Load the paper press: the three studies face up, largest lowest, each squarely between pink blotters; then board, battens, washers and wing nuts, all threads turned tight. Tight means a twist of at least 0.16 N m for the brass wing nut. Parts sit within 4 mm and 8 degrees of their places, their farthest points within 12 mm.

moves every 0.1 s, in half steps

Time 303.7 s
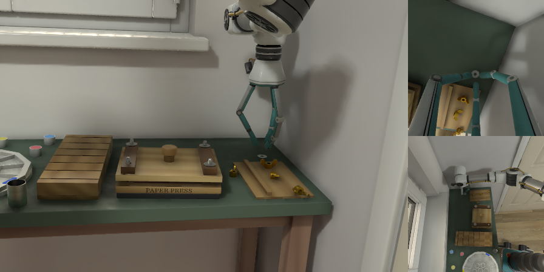C517 R542585514503600500600497494021t500482698i514508698m486508699e526497423

R498496498500504506500
hold
hold
hold
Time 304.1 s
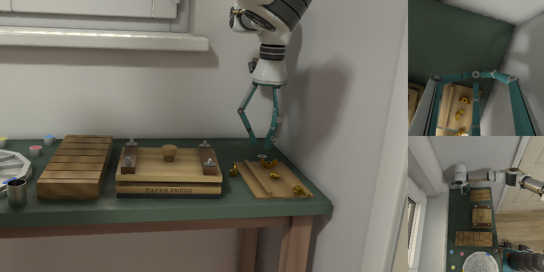C517 R542584514500600500600500492024t500481699i516509699m484509699e526497424

R498502496
R498508496
R498518496e491500509
R498524498
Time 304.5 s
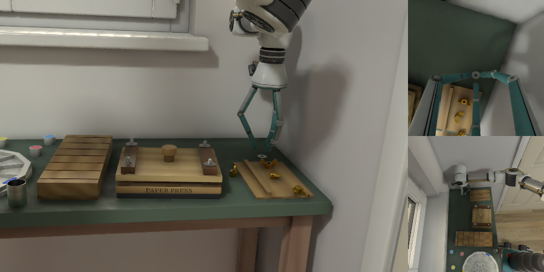C517 R542586514500600500600500492024t500481699i516509699m484509699e526497424

R498524498
R498520498
R498512496
R498508496
